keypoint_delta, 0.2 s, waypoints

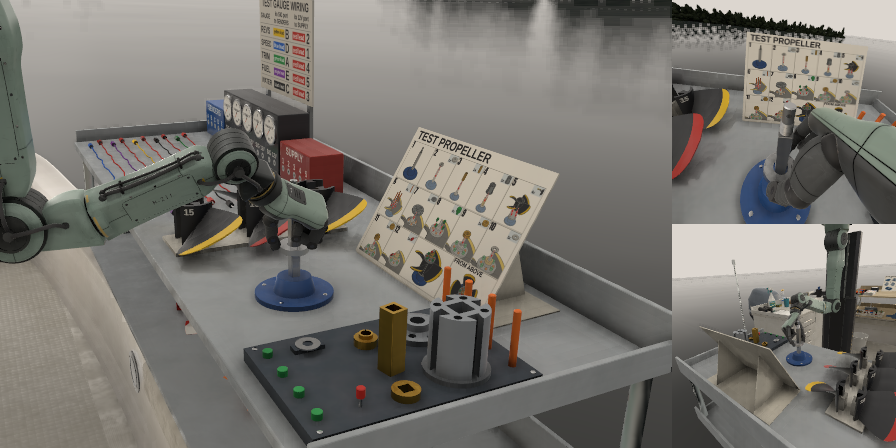R -68 477 1266, -12 88 46, 98 2 20, 32, tips 19 20 149, 19 87 150, 8 54 75, -14 52 68. Base. Camera 1466, 0 33 94, 100 -1 0

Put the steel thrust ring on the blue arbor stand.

R498529500517500503488499497t502514498i502486497m500500500r500500500
